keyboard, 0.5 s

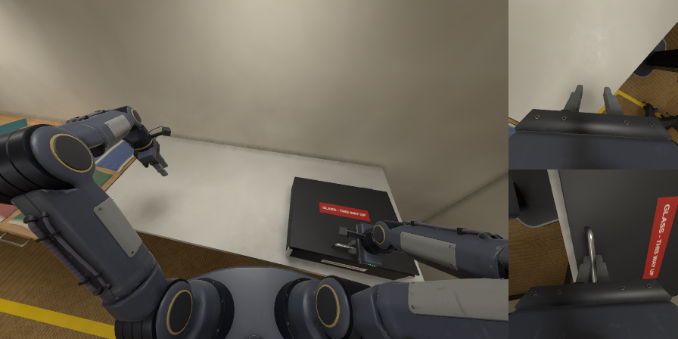R 345 629 183, 3 99 17, 21 -17 96, 10. L -357 504 443, 14 99 0, 35 -5 -94, 39. Base. Head 0 49. Camera 773, 0 75 66, 100 0 0

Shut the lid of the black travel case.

R> a1 f16 s3 i1 x3
